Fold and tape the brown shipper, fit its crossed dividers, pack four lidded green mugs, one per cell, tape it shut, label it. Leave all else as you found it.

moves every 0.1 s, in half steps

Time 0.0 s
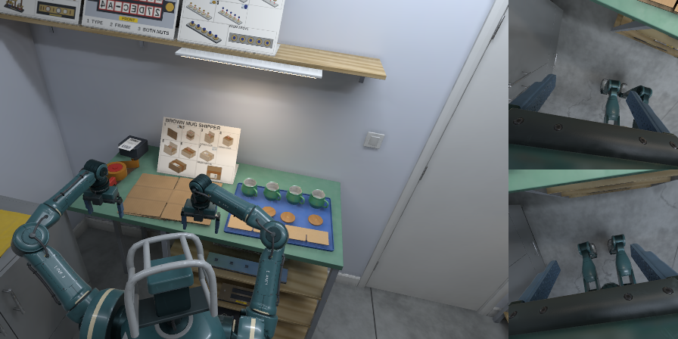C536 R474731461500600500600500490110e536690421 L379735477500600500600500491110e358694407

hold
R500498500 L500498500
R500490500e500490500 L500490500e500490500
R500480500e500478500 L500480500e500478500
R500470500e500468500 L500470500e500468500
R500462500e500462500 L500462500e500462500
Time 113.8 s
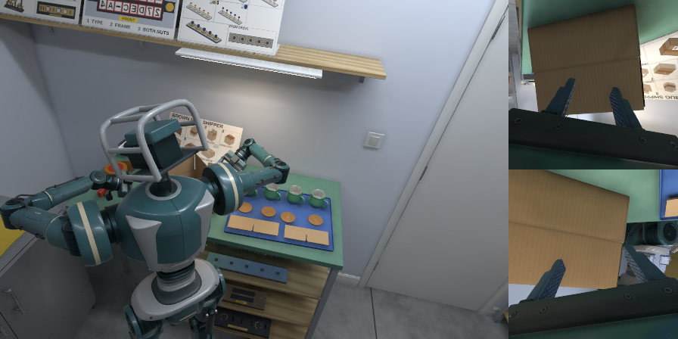C536 R486738554438549439578537450092e548700519 L408736526580545539476465590050e332698437

R549430460545446522500 L456416523538540529500e503460521
R549430460543446524500 L463412526538540529500
R549428464541446523500 L479412531538540529500
R549428464541446521500 L496412536538538529500
R542432456541444521500 L513414541540538529500
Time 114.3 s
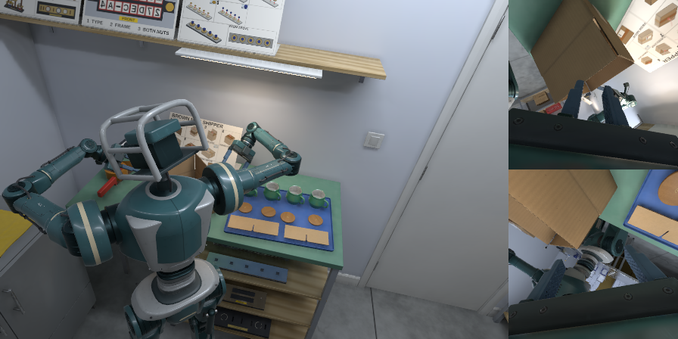C536 R499719544458564436578562511092e557682513 L400713533579555527520435573030e335687445

R529438446541444521500 L525416543539540531500e544440560
R507452436539442521500e522428453 L531418544537540531500e555436560
R484470428539442519500e518452456 L531416546538538529500
R466488427540442517500e514472464 L527424543536534526500
R453498429538442517500e508486479 L524436537530530523500
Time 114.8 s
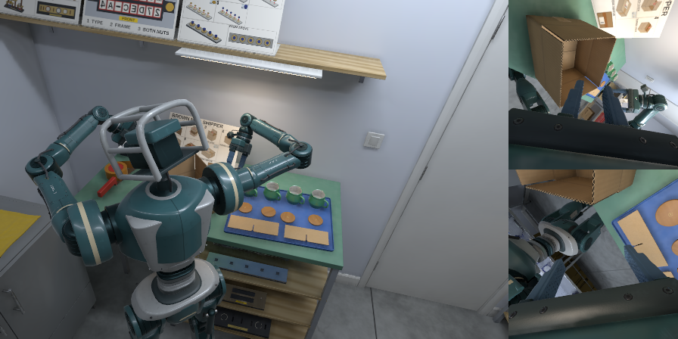C536 R499708527477581447546557568092e562665501 L407691544571567522559427534030e349671461

R441504439538440515500 L516458523522520516500
R428504457538440513500 L508480512509508508500
R424504481535444510500
R432504509529450507500e427626607 L498502502500500500500
R437502526527454507500e408604598
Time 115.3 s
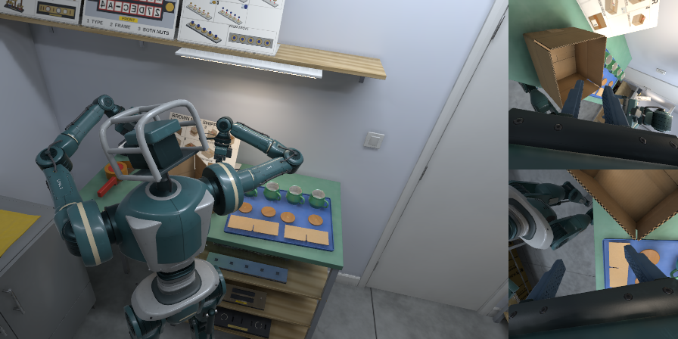C536 R482710518492594468497532595092e554684516 L409685547567571522567429522030e355667465

R431500537530452505500e402558587
R426502544532446501500e408514574
R423502550535442500500e417482561
R420502553537438498500e418472551
R440500541527454498500e437480534
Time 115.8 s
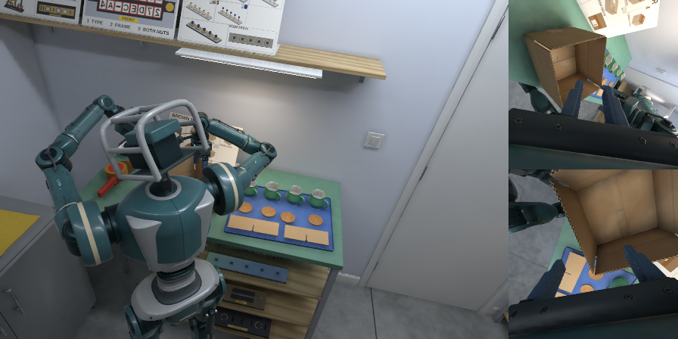C536 R463710530500600495449504586092e530688535 L409685547568570522567429522030e355667465

R472500520513478498500e475488514
Re498496502
hold
hold
hold
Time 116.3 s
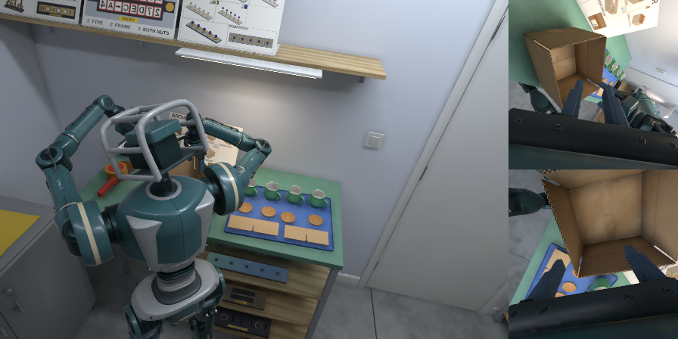C536 R459710532501600501441500581092e526687537 L409685547568570522567429522030e355667465

hold
L500500502
L498500502
hold
hold
hold
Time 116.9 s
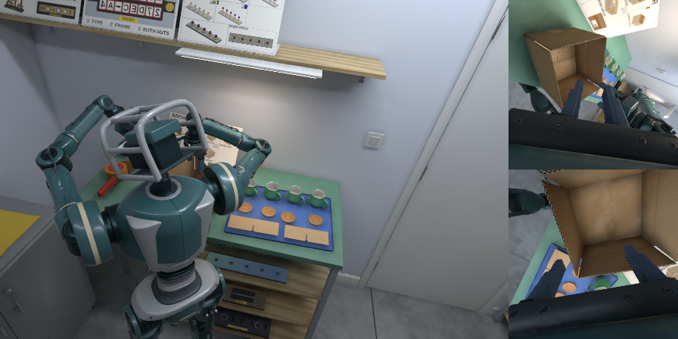C536 R459710532501600501441500581092e526687537 L409685547568570522567429522030e355667465

B500500499
B500500493
B500500483
R500500500 B500500471
B500500459
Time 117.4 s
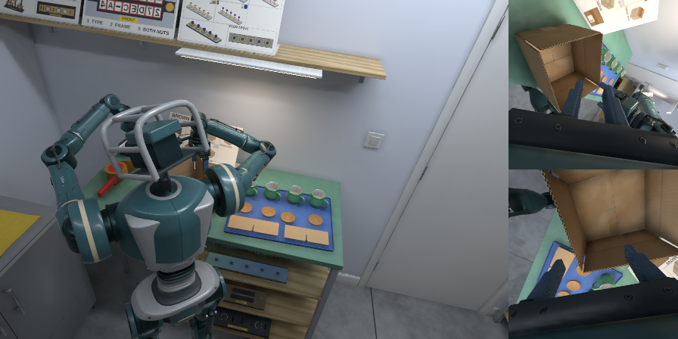C536 R466710532501600501446500584092e531687533 L416685550569570517568429517030e357667469

B500500449
B500500440
B500500433
B500499427
B500499423
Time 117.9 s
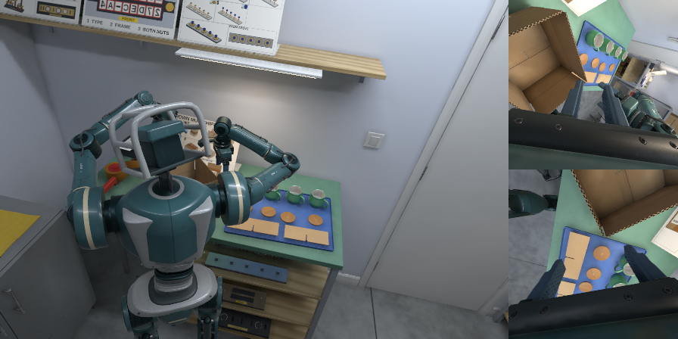C536 R491710526502600501468500595092e554687513 L447685555571570500570429501030e370667490

B500500421
B500500420
B501500421
B501500424
B500500429
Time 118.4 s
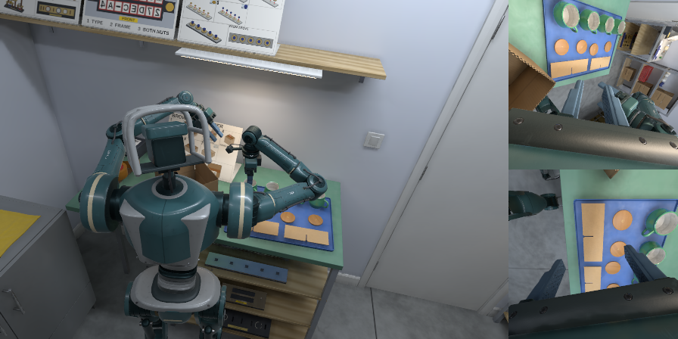C536 R519710512502600500496500600092e575687481 L485685552568571480568429481030e392667512

B500499435
B500499443
B500500453
B500500463
B500500474
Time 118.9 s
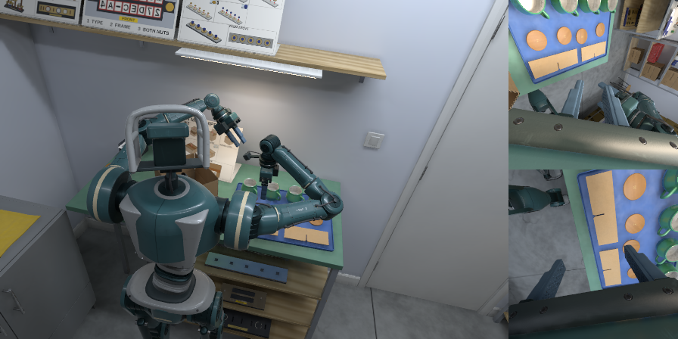C536 R534710498502600500514500599092e584687456 L508685544563571468563429469030e411667522

B500500486
hold
hold
hold
hold
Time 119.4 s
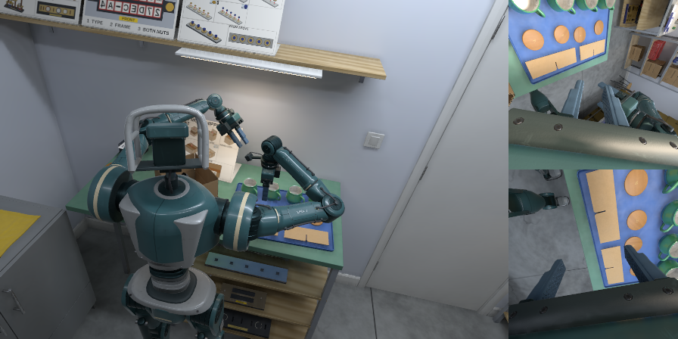C536 R535710497502600500516500599092e585687453 L510685544563570467563429468030e413667523

hold
R504546511e507498483 L491500505500498500500
R510592522e509500473 L483500507
R514612527500500502500e509512473 L485500506
R514612527
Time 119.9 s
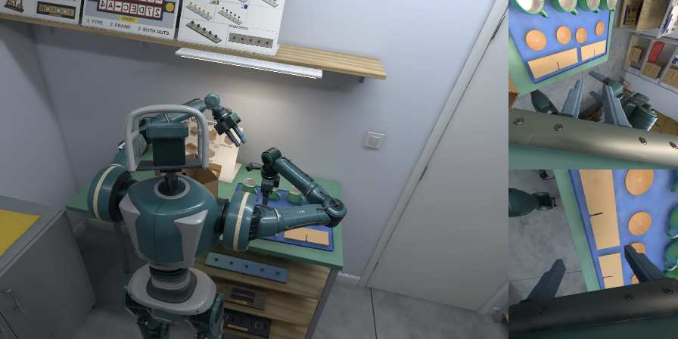C536 R537728502501600499516501599092e587687449 L507685544563570468563429468030e411667524

R514612527
R514612527
R511612528502500502500
R512604526
R509566516
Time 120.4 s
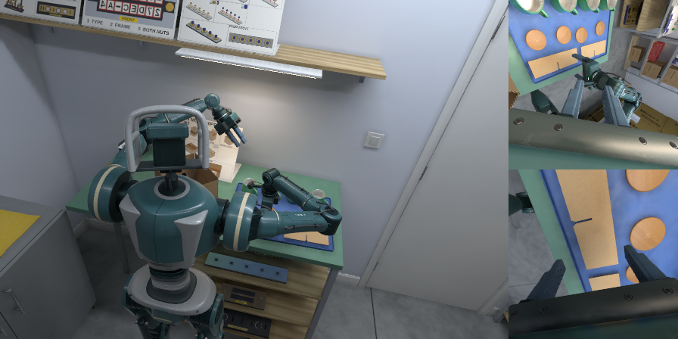C536 R540756509500600499516501599092e585697449 L507685544563570468563429468030e411667524

R503526505
hold
hold
hold
hold
R501528504
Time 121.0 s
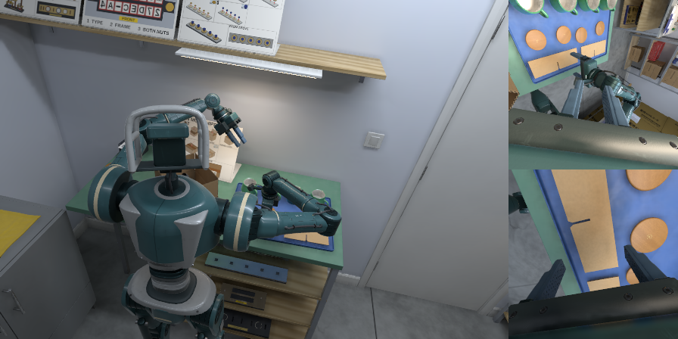C536 R540757509500600500516500599092e585699449 L507685544563570468563429468030e411667524

R501556504
R502568502
R502564502
R500550502
R500534500502502500480
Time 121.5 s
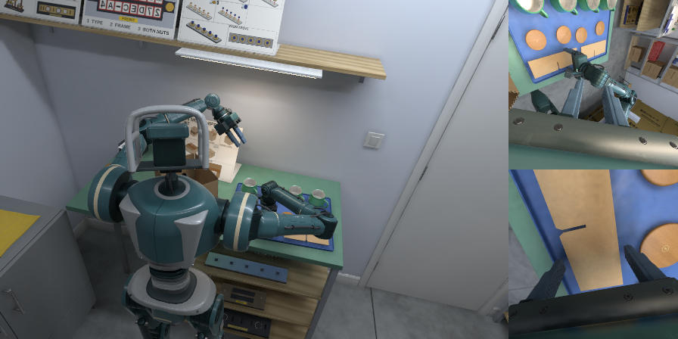C536 R540772510500600500516500599092e583704450 L507685544563570468563429468030e411667524

R500518500
R500506500500500500500
hold
R498494500
R498470500498506502493
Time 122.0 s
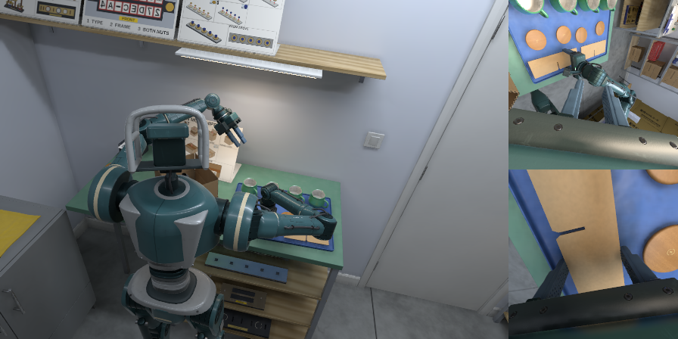C536 R540774510500600500516500599079e583705449 L507685544563570468563429468030e411667524

R496442501497514506500
R492434501494528513500
R486440502491540519500
R481446503488546520500
R477446504488546520500
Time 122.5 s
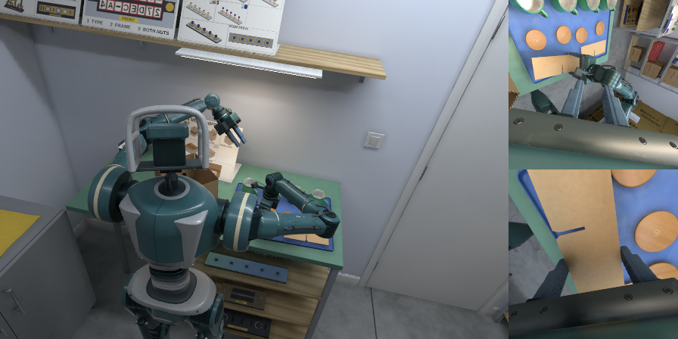C536 R537759510487599496542510590079e584701449 L507685544563570468563429468030e411667524

R475446506488546520500
R475446506490546523500
R477446506490546523500
R477444506490546521500
R474444508488546520500
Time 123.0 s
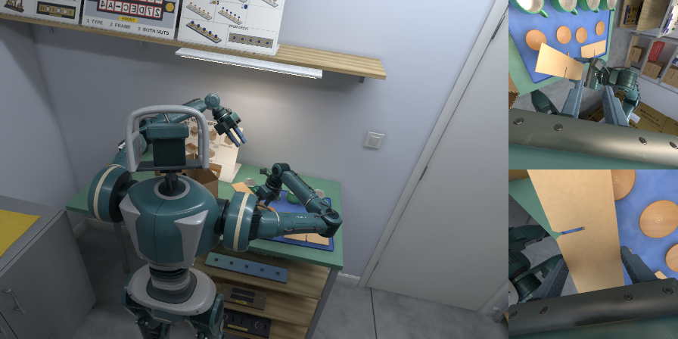C536 R531744511466594496572528564079e585698448 L507685544563570468563429468030e411667524

R474446510488546522500
R476446510490546523500
R476444508490546521500
R476444508490546521500
R476444510488546522500
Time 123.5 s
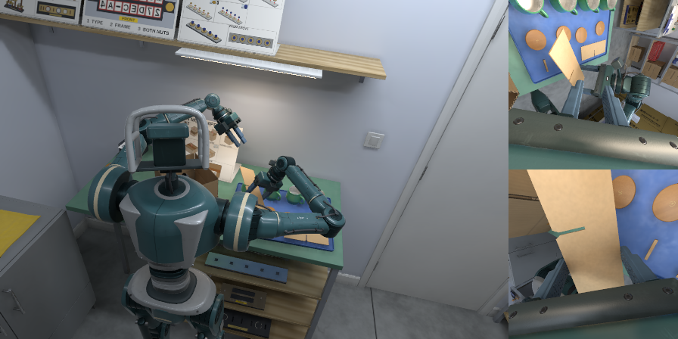C536 R524729514449586506584548526079e587696445 L507685544563570468563429468030e411667524

R478444512488546522500
R478446510490546521500e507484483 L504506499
R478444510490546521500e507480483 L518520491
R478444510490546523500 L533536483
R480446513490546523500 L540544480
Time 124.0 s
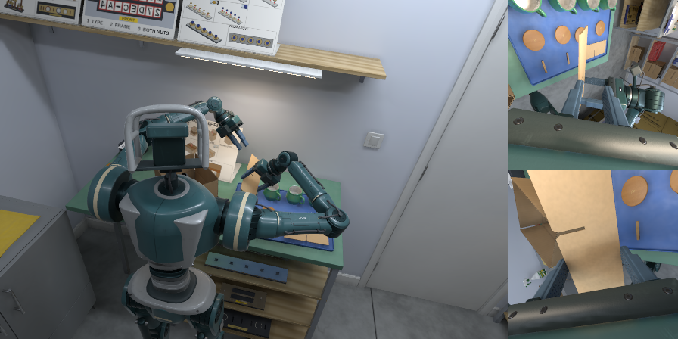C536 R518714517438576522575565486079e588692441 L511689543563570468563429468030e413669524

R482448511490542521500 L538542480
R489466506494526513500 L522526488
hold
R500500502500502500500
hold
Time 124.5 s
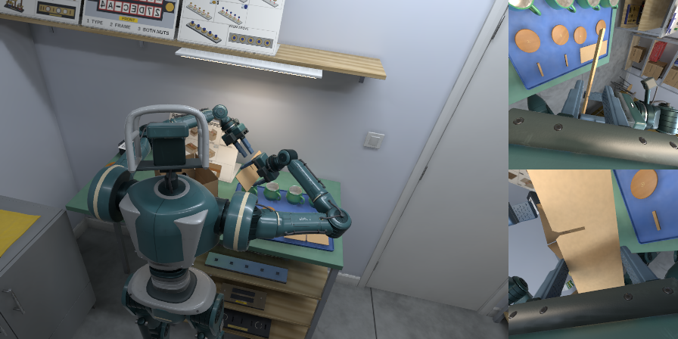C536 R516707518437571532563571468079e589690440 L516695540563571468563429468030e416672524

R500500500
hold
hold
hold
L500498498
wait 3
